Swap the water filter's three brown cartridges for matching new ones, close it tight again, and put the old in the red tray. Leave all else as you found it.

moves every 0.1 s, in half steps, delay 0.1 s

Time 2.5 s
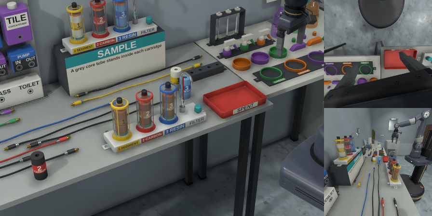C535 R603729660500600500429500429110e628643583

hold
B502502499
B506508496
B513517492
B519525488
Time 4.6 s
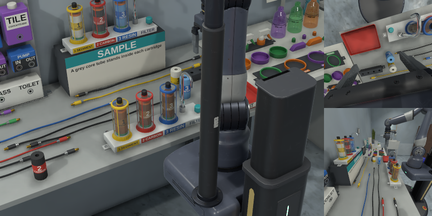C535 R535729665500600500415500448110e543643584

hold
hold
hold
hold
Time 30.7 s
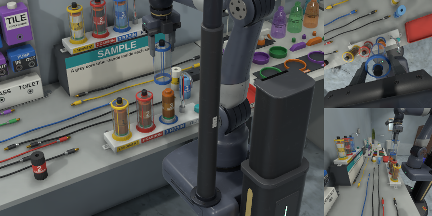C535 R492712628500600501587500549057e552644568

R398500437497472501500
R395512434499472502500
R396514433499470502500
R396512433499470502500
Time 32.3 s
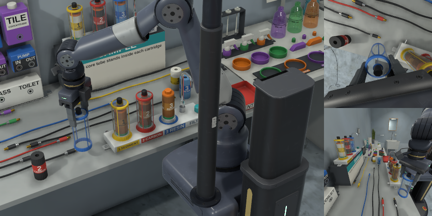C535 R429751588500600500543500590057e504651581

R502506501
hold
hold
R503506499
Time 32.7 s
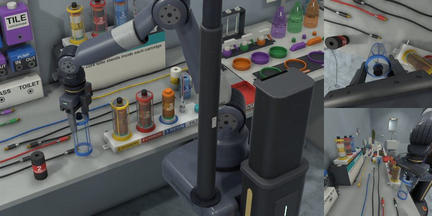C535 R429754588500600500543500590057e503652581

R504516500
R504526500
R502530501
R502524501
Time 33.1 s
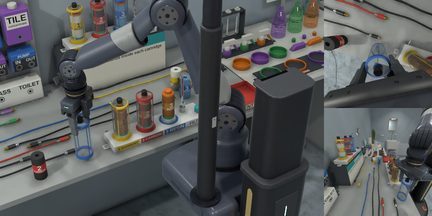C535 R430759588500600500543500590057e501652581

R503514499
hold
R502500501
hold
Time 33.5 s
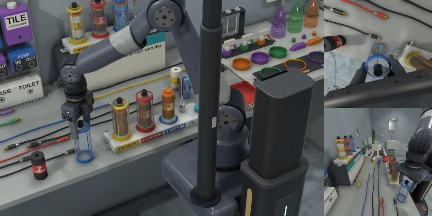C535 R430762588500600500543500590057e499653581

hold
R503498499497500501517
hold
R502498501500500500500
hold
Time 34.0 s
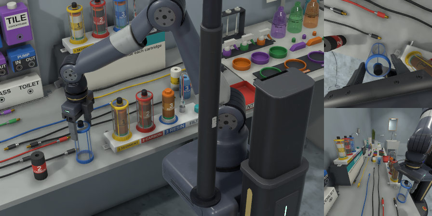C535 R430762588500600499543501590072e500653582

R502496501
R502482501
R502460501
R510428504500502500500
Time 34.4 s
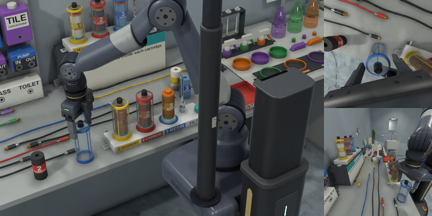C535 R430759588500600500543500590074e500653582

R521404511500506500495
R544402527500516500500
R566418541500524500493
R585442553500530500500
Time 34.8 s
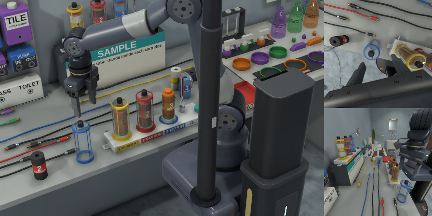C535 R436740592500600500550500586065e512648581

R598462561500536500494
R602476563500538500500
R602480563500538500495
R605480566501538498500
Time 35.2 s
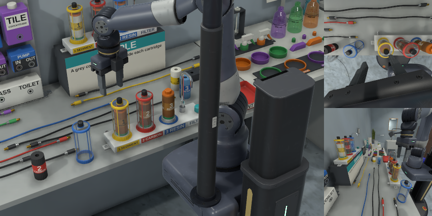C535 R457731605499600499572501570053e532643581

R604482564501536498494
R602482563499536497500
R604486564499538497495
R599506564501536498500
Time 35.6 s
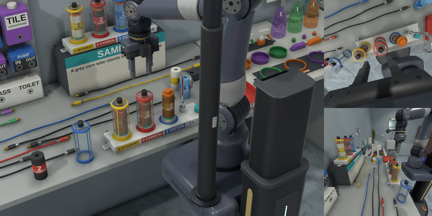C535 R479727620499600499588501547042e546643575

R591530559501534498500
R567562544501526498500
R543586529501516498500
R521578515
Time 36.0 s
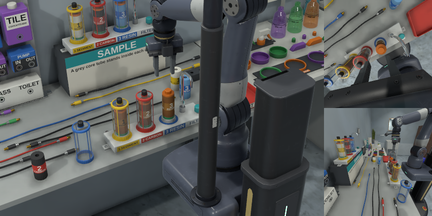C535 R496736631499600499597501526041e548643571

R508552505
R502524501
R500508500
hold
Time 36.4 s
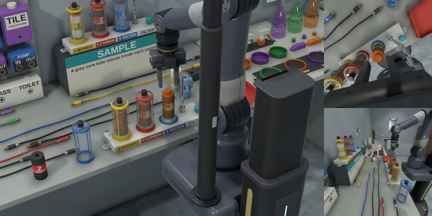C535 R498746632500600499597501525041e544643575

hold
R500512500
R500526500
R502530501
R502528501
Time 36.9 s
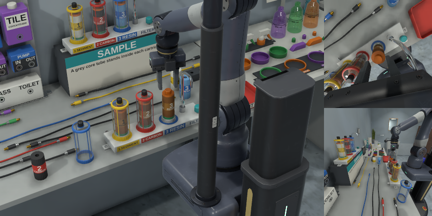C535 R498749632500600500597500525041e543643577

R500518500
hold
hold
R502498501502502501460
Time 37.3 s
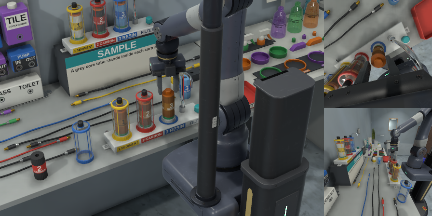C535 R498753632500600500597500525041e541643579

R502498501500502500460
R503500499500500500460
R500500500
hold
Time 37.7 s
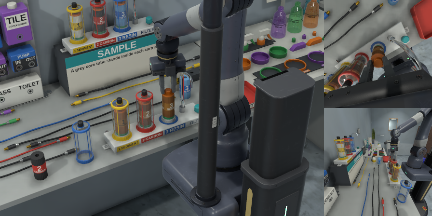C535 R498753632499600500597501524023e541643579

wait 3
R502498501
R502496501
hold
hold
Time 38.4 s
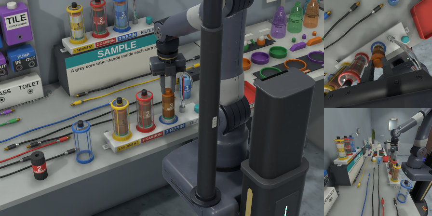C535 R498753632499600500597501524022e541643579

R500498500
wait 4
R502498501
hold
hold
R501498498
hold
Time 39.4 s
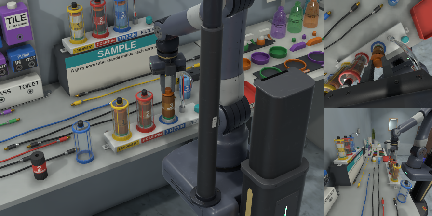C535 R498752632499600500597501524022e542643579

hold
hold
hold
hold
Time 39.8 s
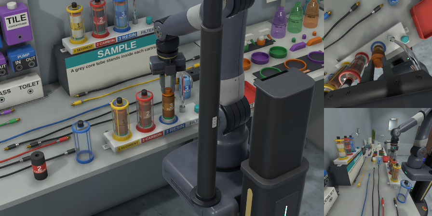C535 R498752632499600500597501524022e542643578

R502498501
hold
hold
R500498500
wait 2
